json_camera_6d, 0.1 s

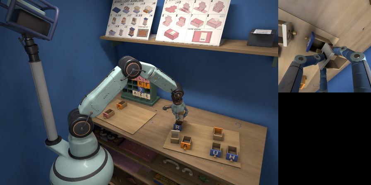R 278 166 1287, 21 70 68, 39 -70 60, 35, tips 0 -8 142, 31 13 146, -31 13 146. Base. Camera 871, -6 -88 -47
{"arm": {"position": [0.278, 0.166, 1.287], "rotation": [-0.897, -0.142, 0.418, 0.390, -0.699, 0.599], "gripper": 0.035, "thumb": [0.000, -0.008, 0.142], "index": [0.031, 0.013, 0.146], "middle": [-0.031, 0.013, 0.146]}, "base": [0.000, 0.000, 0.000]}

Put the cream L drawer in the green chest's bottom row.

{"arm": {"position": [0.226, 0.151, 1.322], "rotation": [-0.894, -0.146, 0.424, 0.397, -0.698, 0.596], "gripper": 0.020, "thumb": [0.000, -0.002, 0.139], "index": [0.006, 0.006, 0.137], "middle": [-0.007, 0.005, 0.138]}, "base": [0.000, 0.000, 0.000]}
